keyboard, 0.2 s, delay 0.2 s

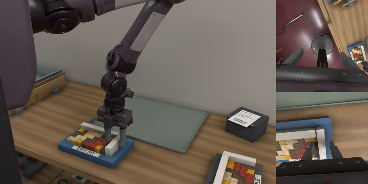R -74 552 823, 0 100 0, 89 0 -46, 45. L -574 213 797, 0 100 0, 85 0 52, 110. Base. Camera 1470, 0 41 91, 100 -1 0

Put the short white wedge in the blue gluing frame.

R> a1 r23 w2
